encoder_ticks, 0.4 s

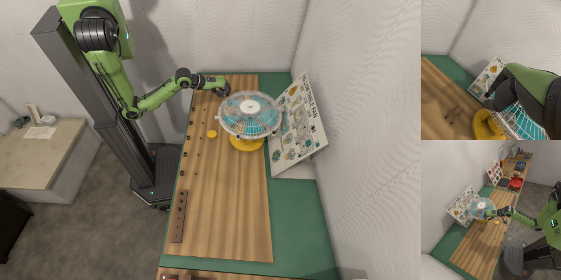R joints -5 -3 127 -60 -3, 501 -140 211, 42 1 -91, 91 2 42, 7, tips 15 29 125, 16 59 124, 6 43 74, -10 40 66. Torso joints 867. Base. Camera 362 -919 887, 4 61 -79, 99 -15 -7
1988,2014,3493,1366,2013,7,15,29,125,16,59,124,6,43,74,-10,40,66,867,0,0,2048

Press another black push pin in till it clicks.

1995,2015,3488,1355,2013,6,15,29,125,15,58,124,6,43,74,-10,40,66,867,0,0,2048
